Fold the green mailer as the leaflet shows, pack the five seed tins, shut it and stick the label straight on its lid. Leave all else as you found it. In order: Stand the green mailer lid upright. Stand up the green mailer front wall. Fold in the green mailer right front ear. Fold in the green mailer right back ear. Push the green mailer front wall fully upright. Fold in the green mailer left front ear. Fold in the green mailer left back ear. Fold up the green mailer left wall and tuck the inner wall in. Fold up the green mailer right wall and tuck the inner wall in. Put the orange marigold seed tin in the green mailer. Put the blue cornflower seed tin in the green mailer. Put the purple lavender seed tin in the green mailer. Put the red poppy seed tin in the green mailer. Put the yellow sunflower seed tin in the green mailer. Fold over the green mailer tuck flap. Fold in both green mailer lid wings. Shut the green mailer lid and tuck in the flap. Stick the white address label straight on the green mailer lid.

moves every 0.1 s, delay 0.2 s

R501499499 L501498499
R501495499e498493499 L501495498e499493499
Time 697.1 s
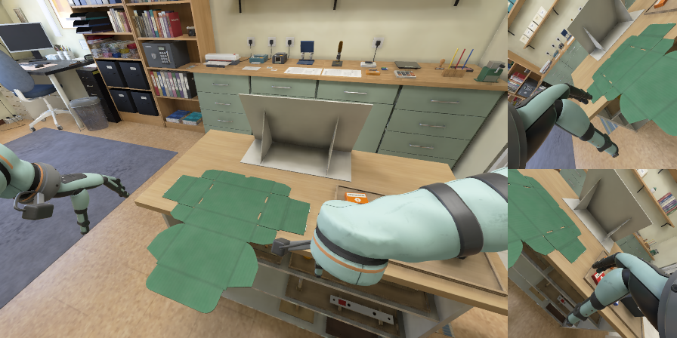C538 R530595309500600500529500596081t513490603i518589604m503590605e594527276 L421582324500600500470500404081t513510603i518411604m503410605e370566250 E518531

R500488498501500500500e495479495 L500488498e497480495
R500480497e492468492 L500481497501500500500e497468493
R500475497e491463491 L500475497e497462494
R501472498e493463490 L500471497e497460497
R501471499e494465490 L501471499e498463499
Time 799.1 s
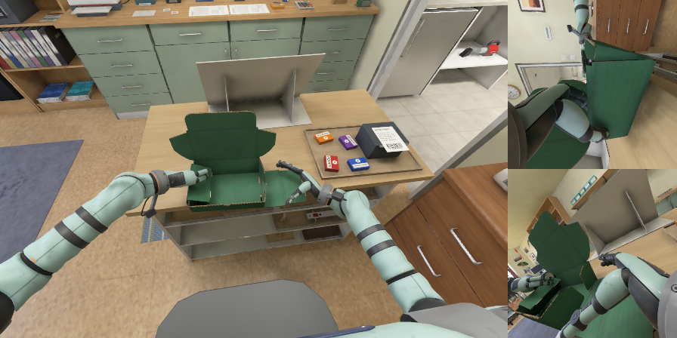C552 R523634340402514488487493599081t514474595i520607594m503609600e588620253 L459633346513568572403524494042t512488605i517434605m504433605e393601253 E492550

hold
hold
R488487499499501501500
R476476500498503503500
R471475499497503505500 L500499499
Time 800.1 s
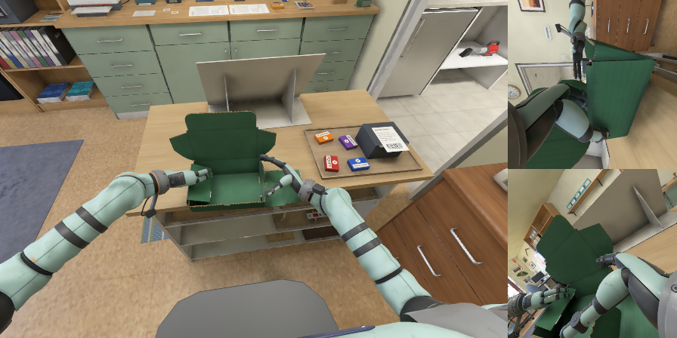C552 R507624340400503492492500600081t514474595i519603597m503607601e583622254 L459633347513568572403524494042t512488605i518433605m504433605e393601253 E492550

R501505496495500500500 Li500502500
R502503494498500500500
R501502493499500500500
R501502492499500500500 Lt500499500
R501502492499500500500
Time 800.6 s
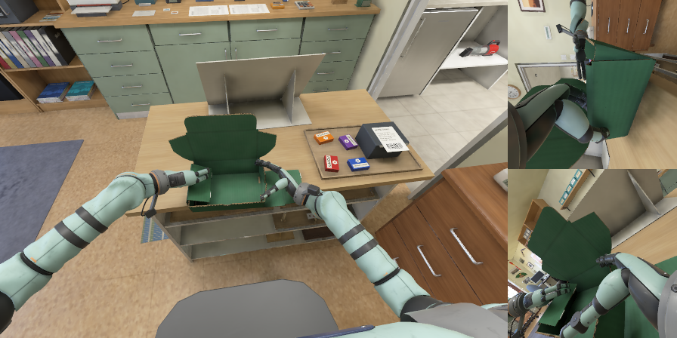C552 R506627338400502492492508599081t514474595i519603597m504607601e585621253 L459633347513568572403524494042t513488604i518434605m504433605e393601253 E492550

R501502493500500500500m498499500
R501504494505500500500m497499499 Lt500499501
R500507496510500501500m496499499
R500509497512500501500m495500500
R500510498511500501500m494500501e481505495
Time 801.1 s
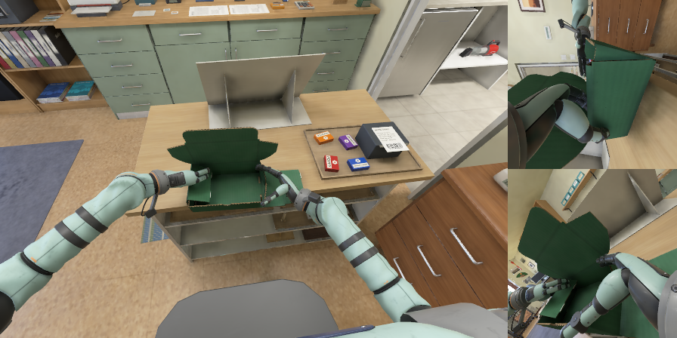C552 R506629335400502492492500600081t514474595i519603597m504606600e580623249 L459633347513568572403524494042t513488605i518434605m504433605e393601253 E492550

R500510499510500501500m493499502e488502500 Li499501500
R501509500508500501500m492497503e490502501
R501506500504500500500m490496503e493501500
R500504499500500500500m490495502e498501500
Rm490494501 Li501502500
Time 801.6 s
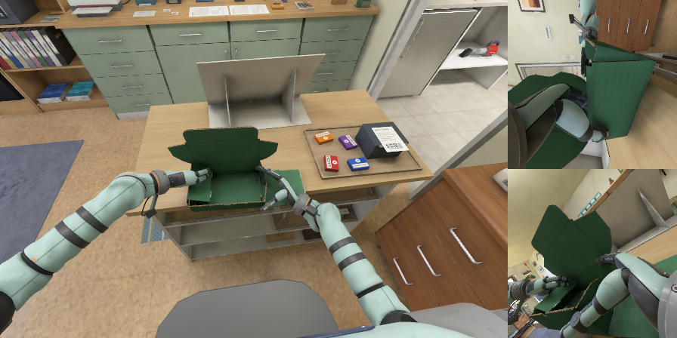C552 R506633335400503493492481598081t514474595i519603597m505608602e573625248 L459633347513568572403524494042t512488605i517433605m504433605e393601254 E492550

Rm490496500
Rm490498499
Rt499503502m490498499 Lt501499499
Rt499511506m490498499
Rt498517508
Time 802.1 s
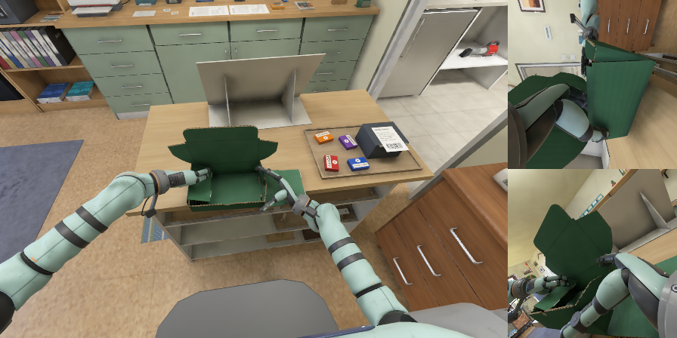C552 R506633335400503493492480598081t514475596i519603597m505606601e573625248 L459633347513568572403524494042t513488605i518433605m504433605e393601254 E492550

Rt499516506m490499501
Rt499516505m490497503
Rt502513503m490494504 Lt500499500
Rt504506502m490494505
Rt502496499m490493504
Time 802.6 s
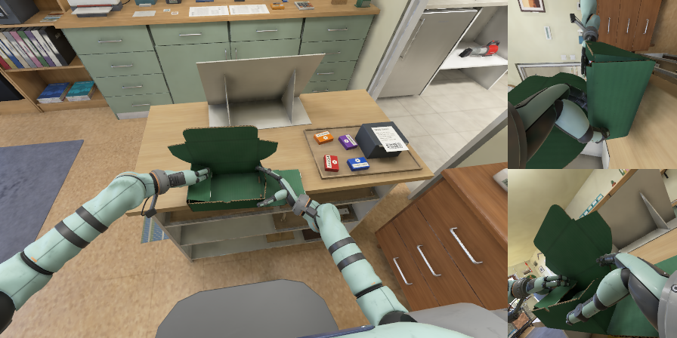C552 R506633335400503493492480598081t513494604i519603597m505607601e573625248 L459633347513568572403524494042t513488604i518434605m504433605e393601254 E492550

Rt502492498
Rt502493498m490495501 Lt500499501
Li501501499
hold
hold
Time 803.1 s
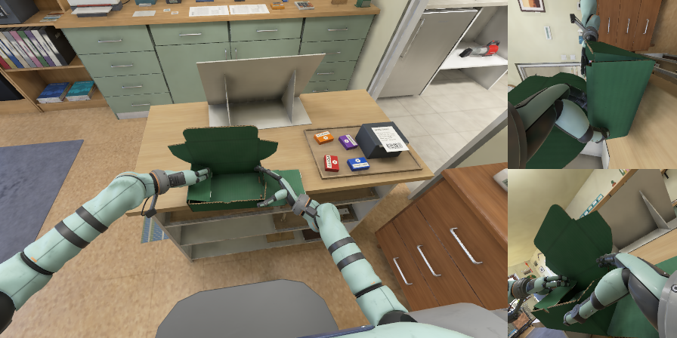C552 R506633335400503493492480598081t516487602i519603597m505606603e573625248 L459633347513568572403524494042t513488605i518434605m504433605e393601254 E492550

hold
Rt497496499m498501498
Rt496500500m497503496
Rt492501500m495504495 Li499501501
R501501500t490503500m491502497 Lt500499499
Rt491503500m490499500
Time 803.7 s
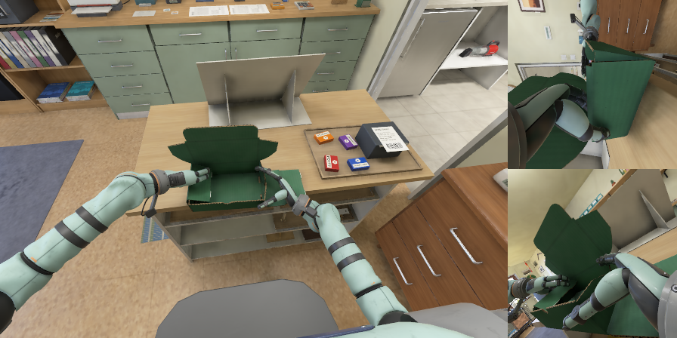C552 R506633335400503493492480598081t513485602i519603597m507609599e573625248 L459633347513568572403524494042t513488605i518434605m504433605e393601254 E492550

Rm490496504
Rt501501500m490494505
Li501500500
hold
hold
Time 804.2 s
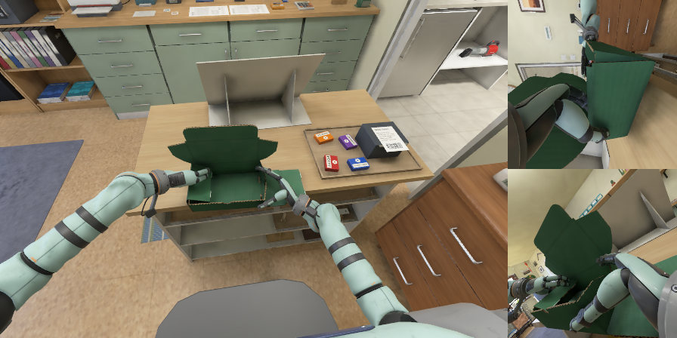C552 R506633335400503493492480598081t507487601i519603597m505607601e573625248 L459633347513568572403524494042t513488604i518434606m504433605e393601254 E492550

hold
Rt509498500m498500500
Rt506497500m496500500
Rt507497500m494499499 Li499500500
Rt508498500m490498500 Lt500499501
Rt505500500m490496500
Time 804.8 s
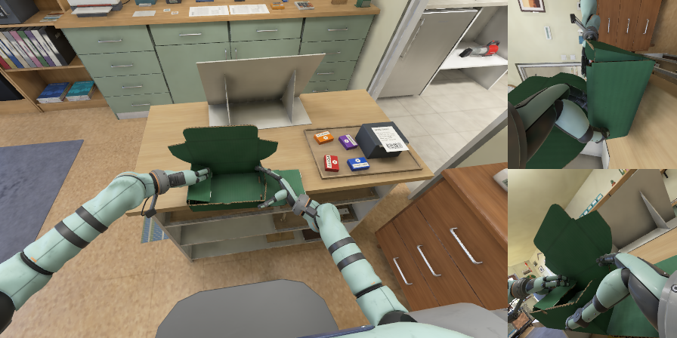C552 R506633335400503493492480598081t513484601i519603597m507608601e573625248 L459633347513568572403524494042t513488604i518433606m504433605e393601254 E492550

Rt497501500m490496501 Li500500499
Rt491502500m490496502
Rt491501499m490496503
Rt493500499m490494504
Rm490494504 Lt500499499i501501500
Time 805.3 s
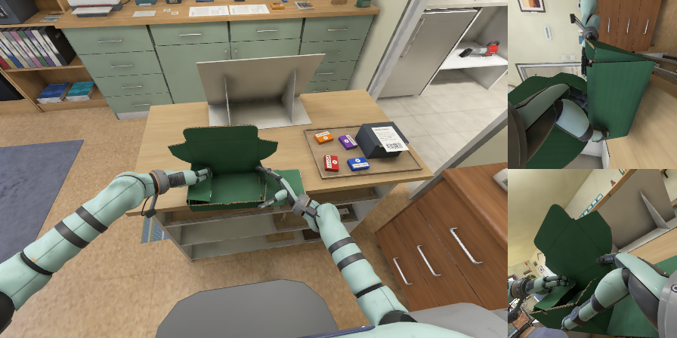C552 R506633335400503493492480598081t512483601i519603597m505606601e573625248 L459633347513568572403524494042t513488605i517433605m504433605e393601254 E492550

Rt498499500m490496503
Rt500499500m490497502
Rm490498500 Li500502501
Rm490500498
R499503499496504501500m489504495
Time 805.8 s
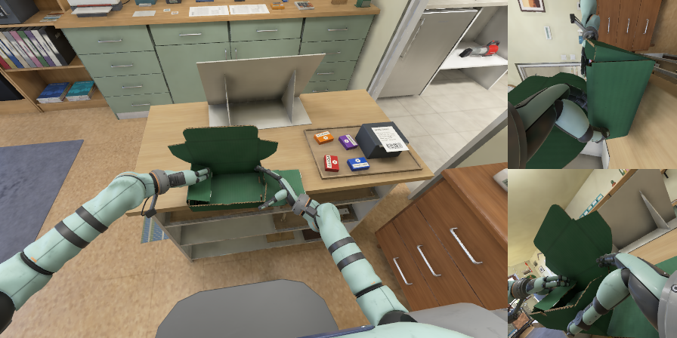C552 R506633335400503493492480598081t507482600i519603597m505606603e573625248 L459633347513568572403524494042t513488604i518433605m504433605e393601254 E492550

R497502500496508501500t499499499m489504494e498501490
R495502500496510500500t499499500e499500489
R494502501495512500500m490497500e497500488
R494502502495512501500m490492504e494500489
R494502501496510501500m490494505e491501489
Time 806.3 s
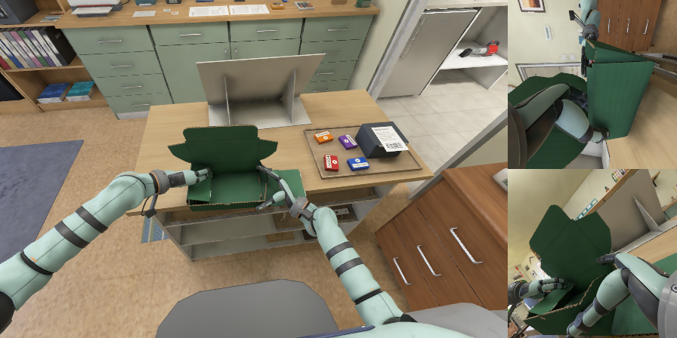C552 R504633336400503505504481598081t507482600i519603597m504611597e571625244 L459633347513568572403524494042t513488604i518434606m504433605e393601254 E492550

R495503501496508501500m490494505e491501491
R497503501496506502500m490494505 Lt500498501
hold
hold
Li501500499
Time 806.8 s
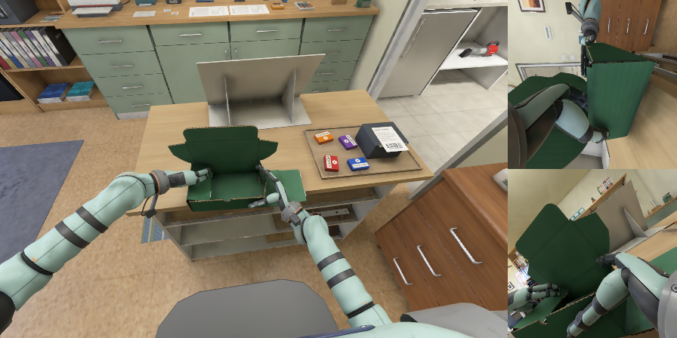C552 R502632337402503519519483597081t507481599i519603597m504607602e567626240 L459633347513568572403524494042t513488605i518434606m504433605e393601254 E492550

hold
L501500500499500500500i500501500m500503500
L501504500497500499500t500500499i499500500m500505500
L500508500495500498500m500505500
L499509501494500500500m500505500
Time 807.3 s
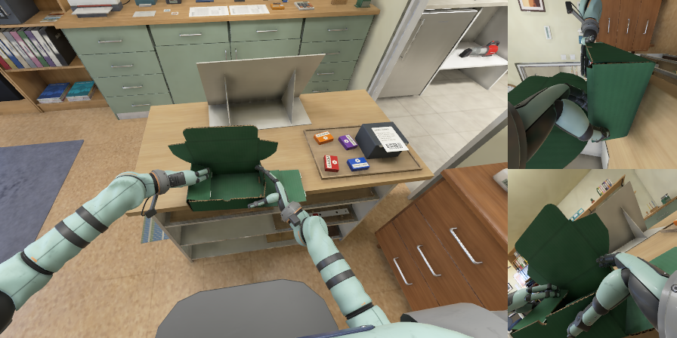C552 R502632337402503519519483597081t507481599i519603597m504607603e567626240 L459634347513570570403525494041t512488605i518434605m504436605e393601254 E492550

L498509503495500503500i501500500m500505500
L498507503497500506500m500505500
L498506502499500507500t501492499i500504500m500502499
L498504502500500507500
L497502502501500507500i500504500
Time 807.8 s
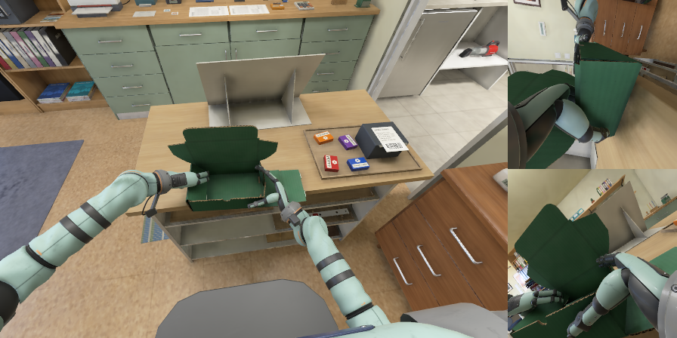C552 R502632337402502519519483597081t507481599i519603597m504606603e567626240 L458639347509575566402519492037t512487604i518434605m503441605e394600257 E492550

L497501501502500507500t500494500i500506500m500504500
L497501500503499507500t500494499i500506499
L497500500504499507500t500493499i500508499m500506499
L497498500504499506500t500492499i500508499m500506499
L497497500503500504500t501493499i500509499m500507499
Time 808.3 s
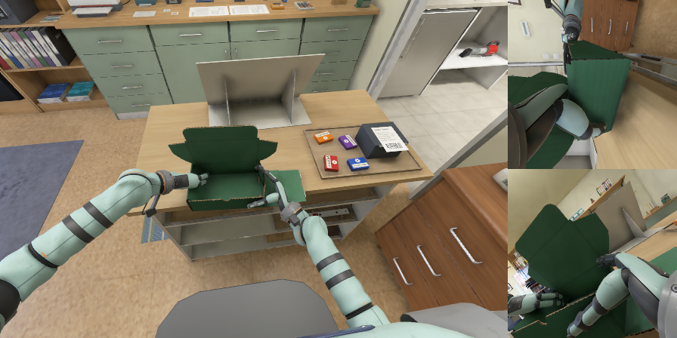C552 R502632337402502519519483597081t507481599i519603597m504606603e566626239 L456640348499572569400506492025t513477603i518438605m503442605e394600257 E492550

L497496500501500502500t501493498i500509498m500508498
Lt501492498i500510498m500509498
L499498500500500501500t501491498i499510498m501509497
Lt501491497m501508497
Lt501489497i499508498m501509497
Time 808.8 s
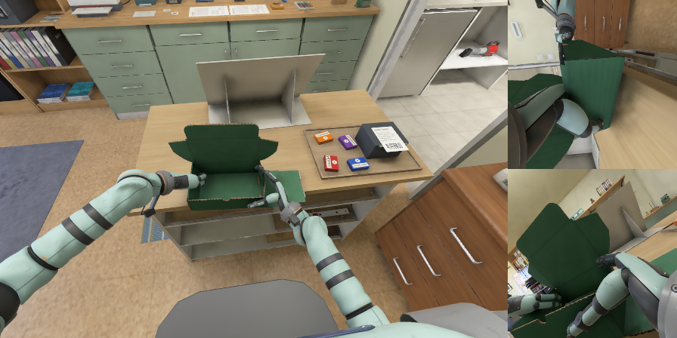C552 R502632336402502519519483597081t507481599i519603597m504606603e567626239 L455639347496571570400502492013t513471602i518445604m503447605e394601257 E492550

Lt502488496i500509498m500509497
Lt502487496m500509497
Lt502486495i500509497m500510496
L500497500t502485495i500510497m500510496
L500496500
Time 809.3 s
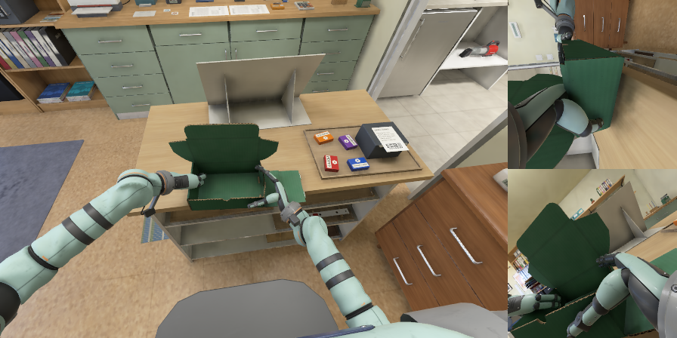C552 R502632337402502519519483597081t507481599i519603597m504606603e567626239 L455639347496571570400502492010t513470603i518447605m504448605e394601257 E492550

L500496500t503482493i499511496m500511495
Lt503481492i499512496m500512495
Lt503479491i499514495m501513495
Lt504478490
Lt504477489i499515494m501514493
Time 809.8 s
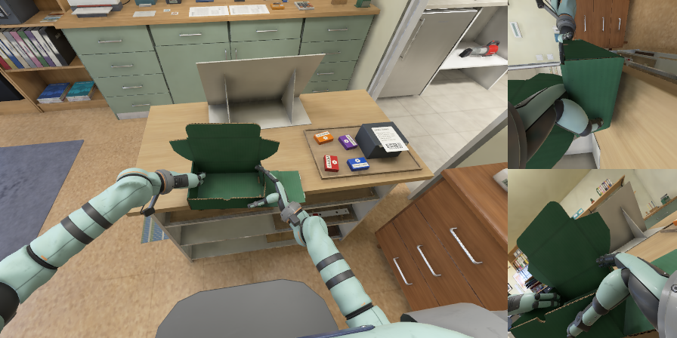C552 R502632337402502519519483597081t507481599i519603597m504606603e567626239 L455638348496571570400502492008t512470603i518448605m503449606e394600257 E492550

L500499500t504479491i499513495m500513494
Lt503484494i499509497m500511495
Lt503482492i499511496m500512494
L500499500t504480491i499512495m500513494
L500504500t503482493i499511496m500512495
L500508500t503485494i499509497m501511495
